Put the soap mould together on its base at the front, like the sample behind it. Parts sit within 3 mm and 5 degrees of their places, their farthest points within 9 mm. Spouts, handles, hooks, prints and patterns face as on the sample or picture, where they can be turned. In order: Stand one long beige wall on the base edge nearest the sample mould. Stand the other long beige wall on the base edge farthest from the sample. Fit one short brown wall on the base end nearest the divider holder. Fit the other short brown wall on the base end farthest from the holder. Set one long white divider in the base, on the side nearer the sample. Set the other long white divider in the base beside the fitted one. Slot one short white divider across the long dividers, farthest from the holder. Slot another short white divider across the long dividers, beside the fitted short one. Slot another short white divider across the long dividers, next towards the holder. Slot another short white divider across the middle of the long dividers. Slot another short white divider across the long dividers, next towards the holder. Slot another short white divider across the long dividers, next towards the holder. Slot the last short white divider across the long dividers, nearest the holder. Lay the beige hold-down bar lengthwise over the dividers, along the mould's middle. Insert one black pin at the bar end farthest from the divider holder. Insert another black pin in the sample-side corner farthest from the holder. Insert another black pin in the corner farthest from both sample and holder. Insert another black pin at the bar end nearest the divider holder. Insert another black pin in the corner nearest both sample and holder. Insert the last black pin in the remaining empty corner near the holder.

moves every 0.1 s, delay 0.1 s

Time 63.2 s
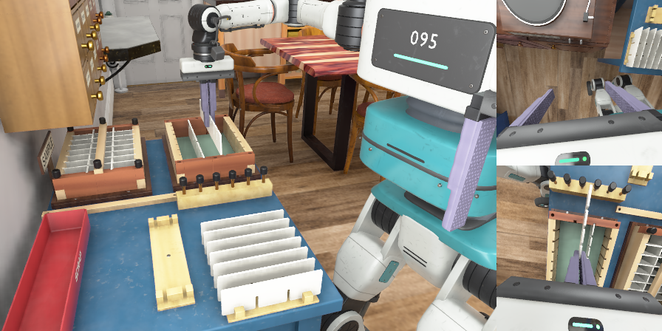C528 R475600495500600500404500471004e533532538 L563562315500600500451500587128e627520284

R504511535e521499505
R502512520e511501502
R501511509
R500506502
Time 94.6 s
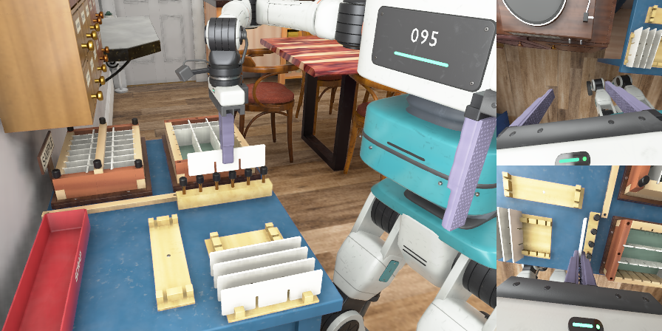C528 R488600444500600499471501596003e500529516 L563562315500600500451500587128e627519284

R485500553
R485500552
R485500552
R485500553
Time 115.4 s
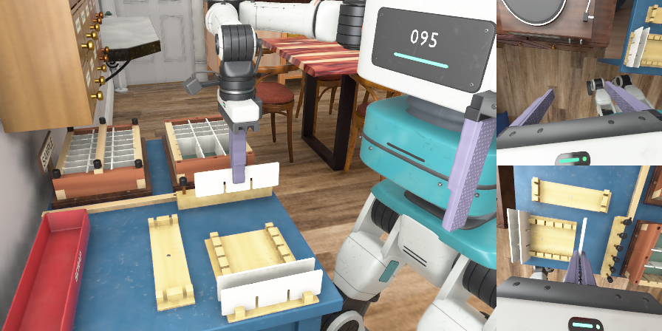C528 R495600422500600499471501596003e487530495 L563562315500600500451500587128e627519284

R485501553
R485501552
R485500552
R485500552
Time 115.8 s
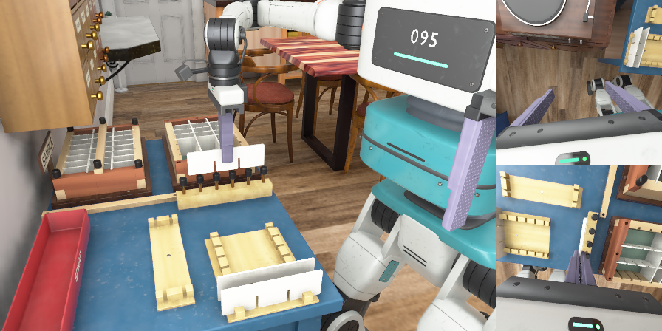C528 R488601445500600499471501596003e501531517 L563562315500600500451500587128e627519284

R485500553
R486500553
R486500552
R485500552
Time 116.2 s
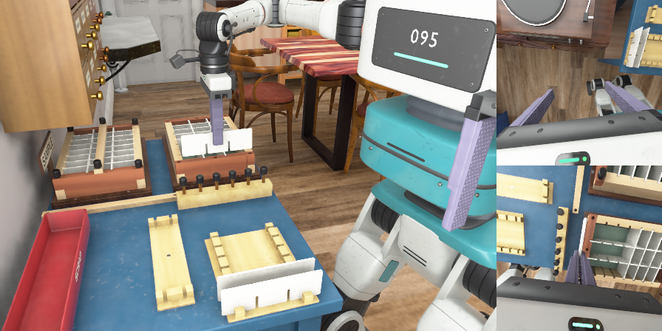C528 R481601468500600499472501596003e518531531 L563562315500600500451500587128e627519284

R485501552
R486502550e524503509 Le500499500
R488505542
R490509533
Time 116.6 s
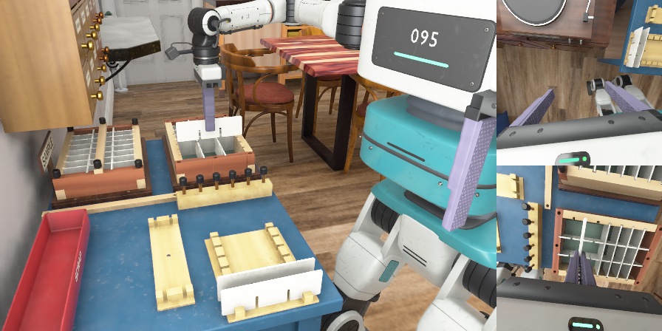C528 R474601490500600499472501596003e531531537 L563562315500600500451500587128e627519284

R495511521
R497510509
hold
R500502500
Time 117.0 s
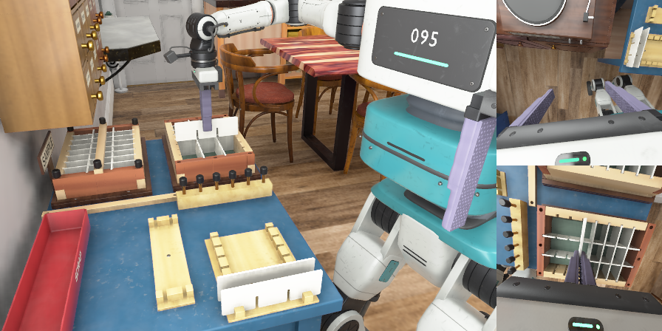C528 R472605497500600500471500596003e534531539 L563562315500600500451500587128e627519284

hold
hold
R500502499
R500505499
R500507500
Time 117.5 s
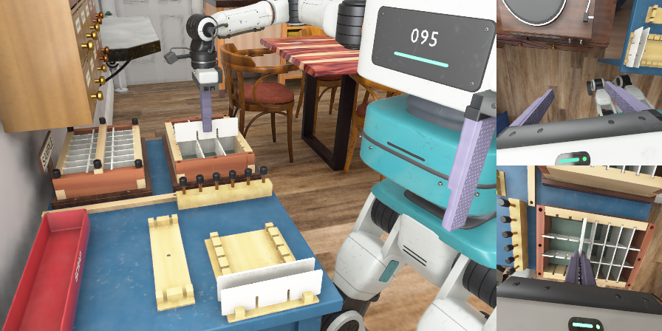C528 R472606497500600500471500596003e534531539 L563562315500600500451500587128e627519284

R500509500
R500513500
R500518500
R500522500
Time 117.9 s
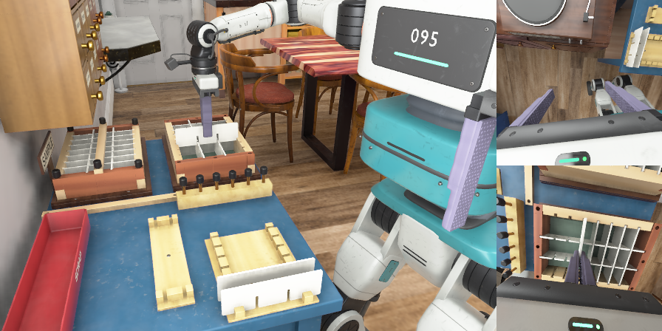C528 R472610497500600500471500596003e534531538 L563562315500600500451500587128e627519284

R500522499
R500518500
R500512500
R500506500
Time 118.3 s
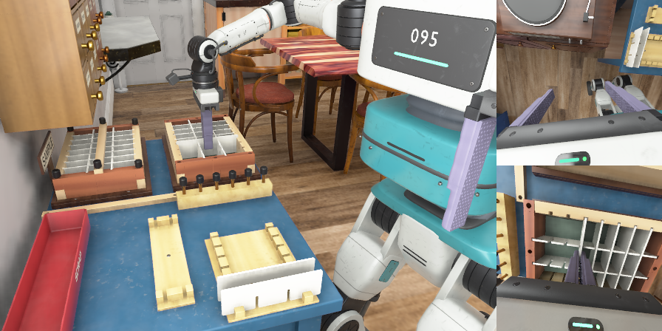C528 R472619497500600500472500596003e531531538 L563562315500600500451500587128e627519284

hold
hold
R500501500500500500515
hold
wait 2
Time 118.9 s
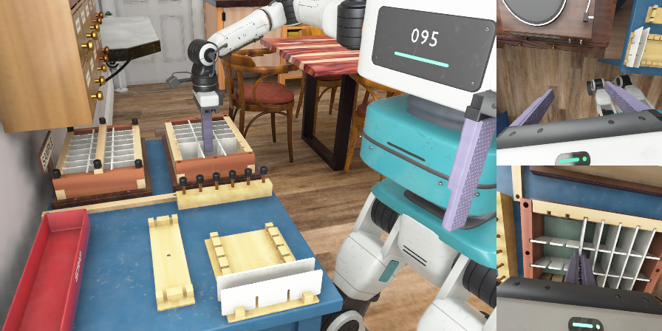C528 R472621497500600500472500596003e531530537 L563562315500600500451500587128e627519284

hold
hold
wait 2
R500490500
R500478500
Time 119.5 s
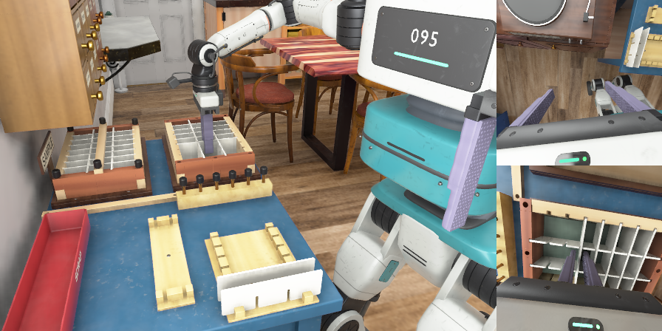C528 R472621497500600500472500596018e531530537 L563562315500600500451500587128e627519284

R500464499e508502503
R502457495e507503502
R506464479e497503499
R510477462
